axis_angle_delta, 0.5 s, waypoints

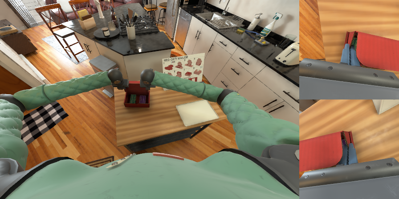R 677 -16 172, 38 -2 -92, -6 -100 0, 2. L 689 180 172, 39 -3 -92, -8 -100 0, 2. Base. Head -3 54. Camera 136 -1 777, 57 -3 -82, -5 -100 0

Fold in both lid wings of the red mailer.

right position: -2.8 0.7 -2.2; rotation: 0.01 -0.94 -0.33 17.5; gripper: 0.0
left position: -2.7 -0.3 -2.0; rotation: -0.16 -0.93 0.33 17.5; gripper: 0.0
head: 0.1 -0.2
